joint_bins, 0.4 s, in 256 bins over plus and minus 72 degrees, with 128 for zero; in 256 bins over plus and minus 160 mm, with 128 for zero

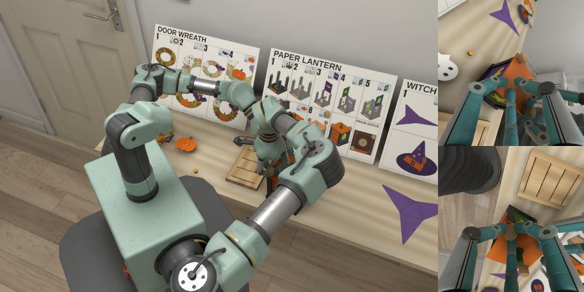R joints 100 -12 -109 81 -101 85 -138, 423 155 142, 0 0 -100, 92 39 0, 19, tips 0 -17 145, 14 7 145, -16 11 146. L joints 60 62 -75 102 -69 45 -73, 506 186 142, 25 -82 -52, 15 -50 85, 13, tips 0 15 147, 13 -7 146, -13 -7 146. Torso joints 386. Base. Camera -61 -661 1312, 25 62 -74, 89 -46 -8

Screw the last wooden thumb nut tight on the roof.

125 129 132 128 121 134 206 6 128 134 124 120 124 121 135 123 121 128 128 128 128 128 128 128 44 128 128 128 128 128 128 128 128 128 128 128 128 128
